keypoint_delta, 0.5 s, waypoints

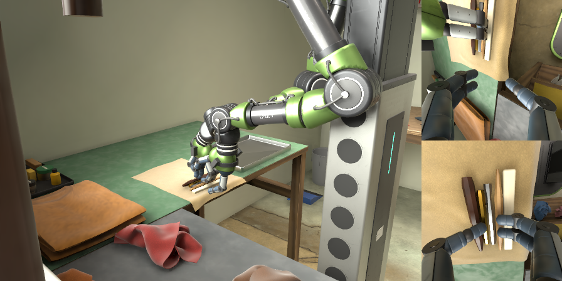R -35 517 1179, 0 100 0, 72 1 -70, 15, tips 0 -17 129, 12 15 130, -12 15 130. L -21 462 1046, -46 77 45, 55 64 -54, 48, tips 0 33 146, 12 -32 147, -12 -32 146. Base. Camera 534, 0 30 95, 100 1 0

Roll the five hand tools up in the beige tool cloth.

R501490500496499503503499495t500498500i500502500m500502500 L500500500502503498498497503t500500500i500500501m500500501 B500500500
